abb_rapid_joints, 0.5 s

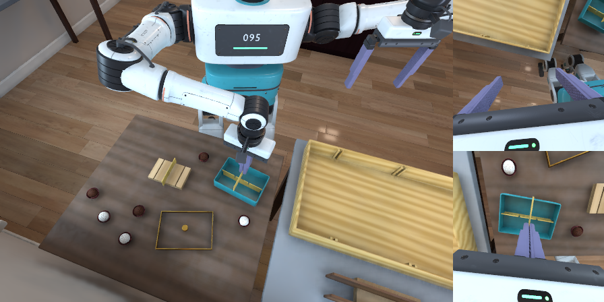R joints 105 15 -107 98 -77 76 109, 416 -20 85, -1 0 -100, -50 -87 1, 1. L joints 148 74 -106 122 -54 115 -126, 280 330 309, 0 0 -100, 0 -100 0, 128. Torso joints 319. Base. Camera 774 -105 735, -55 4 -84, 4 100 2
T_ROB_R: MoveAbsJ [104.8,14.8,-107.0,98.3,-77.0,75.6,109.5], vmax, fine, tool0;
T_ROB_R: g_MoveTo 0.7;
T_ROB_L: MoveAbsJ [148.3,74.1,-105.8,121.5,-53.6,115.3,-126.3], vmax, fine, tool0;
T_ROB_L: g_MoveTo 128.0;
Set_torso [318.9];
Set_base [0.0,0.0,0.0];

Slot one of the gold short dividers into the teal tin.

T_ROB_R: MoveAbsJ [103.3,9.5,-106.9,93.5,-77.6,75.1,111.5], vmax, fine, tool0;
T_ROB_R: g_MoveTo 0.0;
